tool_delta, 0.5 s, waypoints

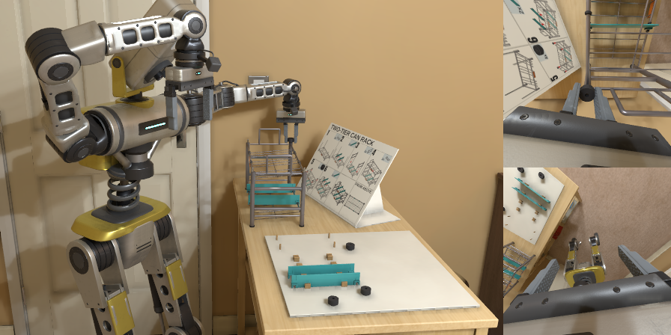R -134 266 1169, 0 100 0, -56 0 -83, 110. L 163 534 2010, 3 100 0, -99 3 17, 26. Base. Camera 742, 0 31 95, 100 -1 0

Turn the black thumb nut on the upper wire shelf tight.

R500500500 L499499500501500493511 B500500500
